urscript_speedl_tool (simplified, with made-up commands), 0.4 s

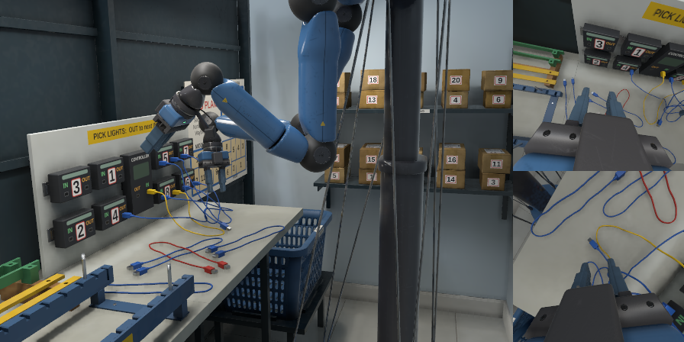R -142 364 1624, 8 95 -31, -90 -6 -42, 34. L -262 162 1225, -66 71 23, 33 0 94, 34. Base. Camera 495, 0 19 98, 100 3 0

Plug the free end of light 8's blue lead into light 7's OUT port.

right: speedl(in_tool([0.023, -0.039, 0.085, 0.31, -0.03, -0.57]), a=5)
right: rq_move(163)
left: speedl(in_tool([0.000, 0.000, 0.000, 0.00, 0.00, 0.00]), a=5)
left: rq_move(163)
set_base([0.000, 0.000, 0.000])
